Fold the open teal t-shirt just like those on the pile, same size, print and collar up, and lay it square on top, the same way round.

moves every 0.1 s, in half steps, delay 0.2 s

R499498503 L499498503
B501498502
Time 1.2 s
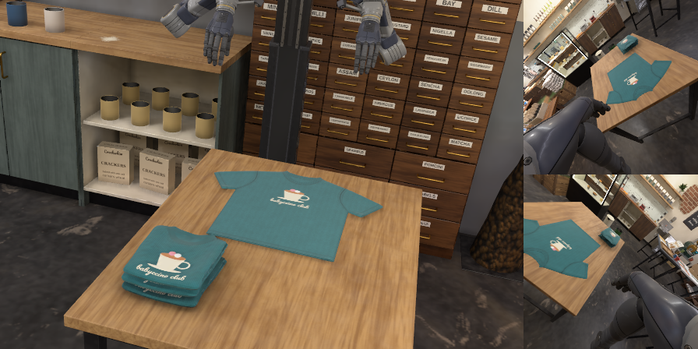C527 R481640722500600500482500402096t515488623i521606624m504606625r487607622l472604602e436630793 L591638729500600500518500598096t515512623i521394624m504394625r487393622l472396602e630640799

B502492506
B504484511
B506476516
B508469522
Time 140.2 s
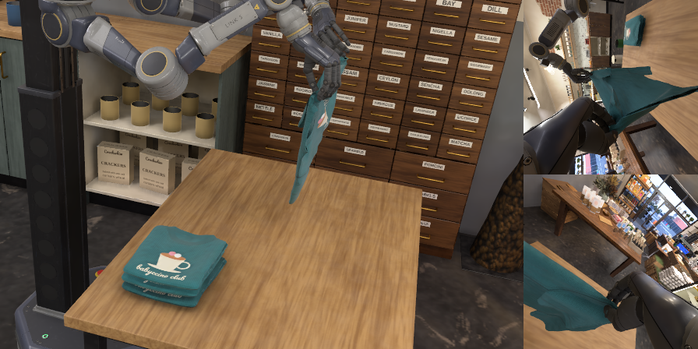C527 R543615580501600500597499474001t516542621i520559625m504559624r487555622l472556609e454607568 L566616667569564468542500591000t516457622i520441626m504447624r488448622l473447609e486612745

R529498490 L529498490
R525498491 L526498492
R522498493 L520498494
R514498496 L512496497
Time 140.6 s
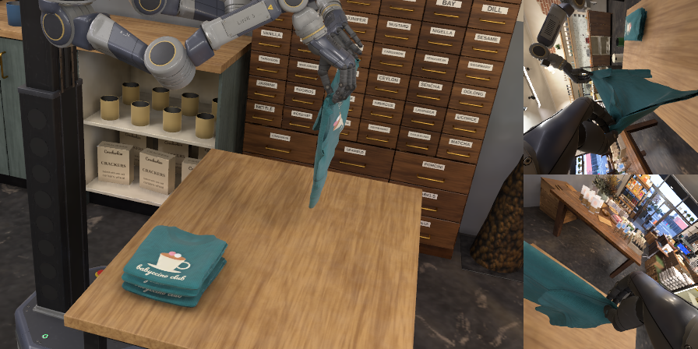C527 R551615578501600500597499475001t516542621i520559625m504559624r487555622l472556609e457602572 L574616665570564467542500591000t516457622i520441626m504447624r488448622l473447609e489609739

R505498497 L506498498
R493502500 L494502502
R482508502 L483506504
R477510506 L479508504
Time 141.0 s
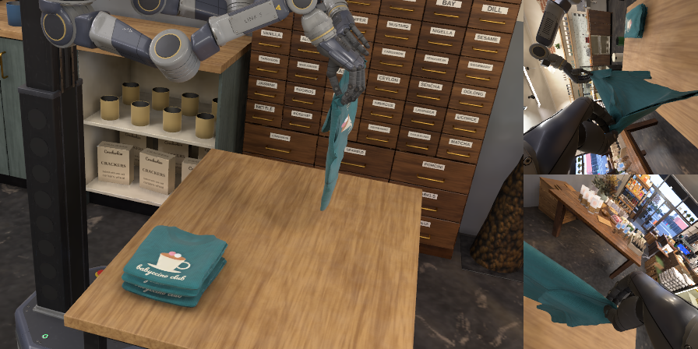C527 R555615577502600500597498475001t516542621i520559625m504559624r487555622l472556609e459600575 L578616664570564467542500591000t516457622i520441626m504447624r488448622l473447609e491607735

R477510506 L479508504
R477510506 L477510506
R477512506 L477512506e491510516
R476512504 L477512506
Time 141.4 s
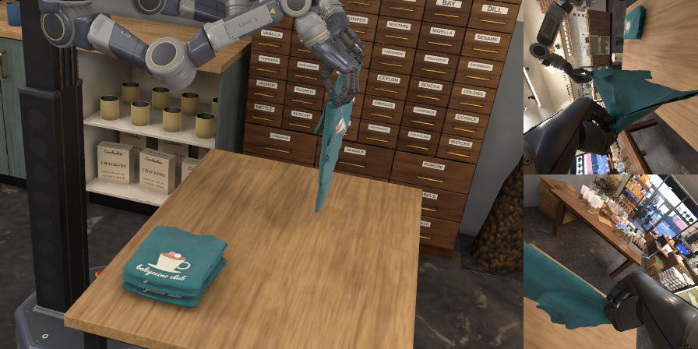C527 R552617578502600499597498474001t516542621i520559625m504559624r487555622l472556609e457604572 L574617665570564468542500591000t516457622i520441626m504447624r488448622l473447609e489610738

R476512504 L476514507
R476512504 L476514507
R474514505e489514488 L476514507
R476516507 L476516507
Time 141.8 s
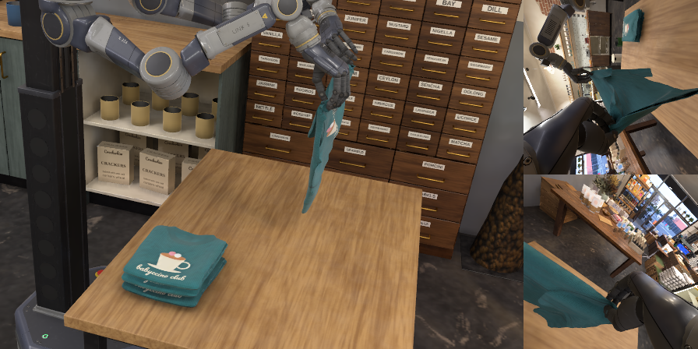C527 R547620579502600500597498474001t516542621i520559625m504559624r487555622l472556609e455609570 L570621666570564468542500591000t516457622i520441626m504447624r488448622l473447609e487614742

R474518505 L476516507
R473518506 L476518507
R473518506 L473518506
R473518506 L473518506
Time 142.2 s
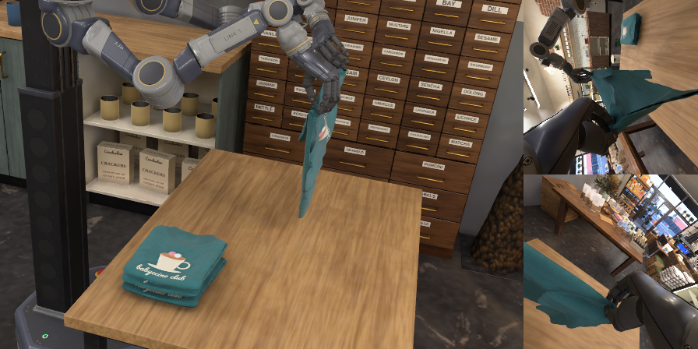C527 R542624581502600500597498474001t516542621i520559625m504559624r487555622l472556609e451614567 L565624668570564468542500591000t516457622i520441626m504447624r488448622l473447609e483618746

R473520506 L473520506e486514514
R473522506 L472522509
R473522506 L472520509
R471522507 L473522506
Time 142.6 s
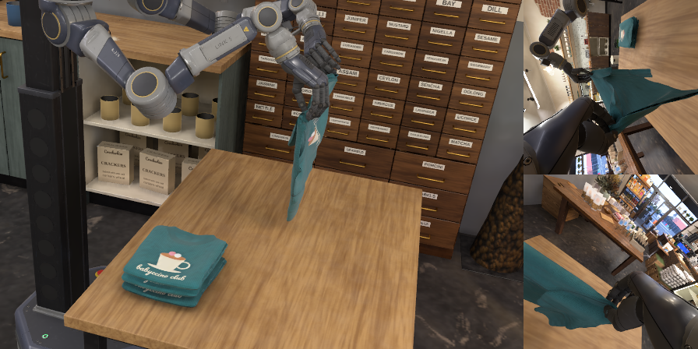C527 R537629582502600500597498474001t516542621i520559625m504559624r487555622l472556609e448620565 L559629669570564468542500591000t516457622i520441626m504447624r488448622l473447609e479622750

R471522507 L473524506
R471522507 L471524507
R471524507 L469524508
R471526507 L469524508
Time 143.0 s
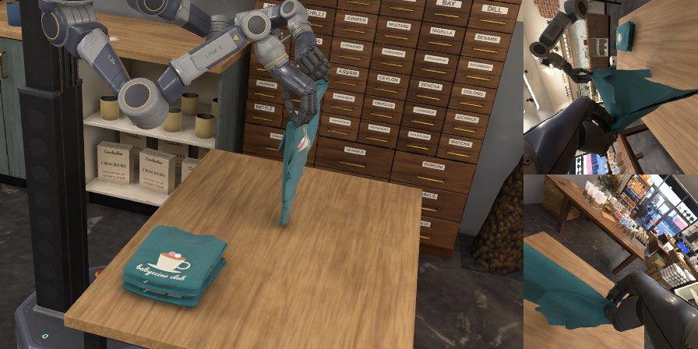C527 R531634584502600500597498474001t516542621i520559625m504559624r487555622l472556609e444626564 L554634670570564468542500591000t516457622i520441626m504447624r488448622l473447609e474628752

R468524507e479520494 L469524508
R468524507e478520493 L469524508
R469526508 L469524508e476516511
R469526508 L469526508
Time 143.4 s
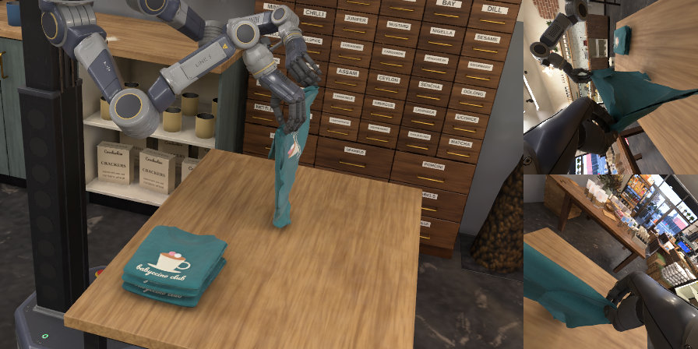C527 R525640585502600499597498474001t516542621i520559625m504559624r487555622l472556609e439631563 L547640672570564468542500591000t516457622i520441626m504447624r488448622l473447609e469633755

R468526507 L468526507
R467526508 L468526507
R467526508 L468526509
R468526507 L468526509
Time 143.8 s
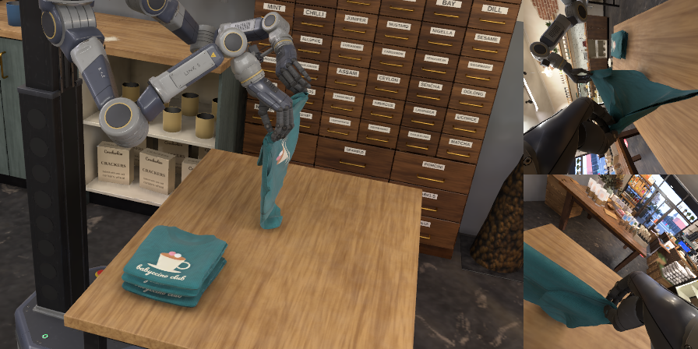C527 R518646587502600500597498475001t516542621i520559625m504559624r487555622l472556609e433637563 L541646674570564468542500591000t516457622i520441626m504447624r488448622l473447609e462638757

R469526508 L468526509
R467528508 L468528509
R469526508 L469526508e472516504
R482514505 L481514503
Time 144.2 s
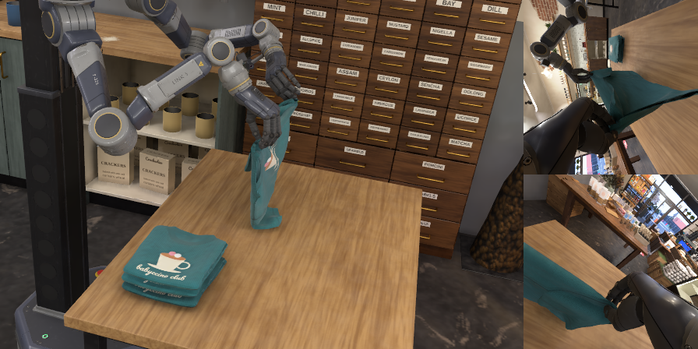C527 R512652589502600500597498474001t516542621i520559625m504559624r487555622l472556609e427644564 L534652676570564467542500591000t516457622i520441626m504447624r488448622l473447609e454644757

hold
hold
hold
hold
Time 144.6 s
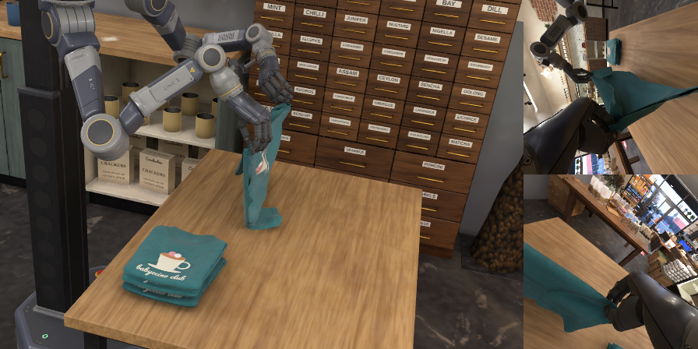C527 R508656590502600500597498475001t516542621i520559625m504559624r487555622l472556609e423647565 L530656677570564467542500591000t516457622i520441626m504447624r488448622l473447609e450646758

hold
hold
hold
hold
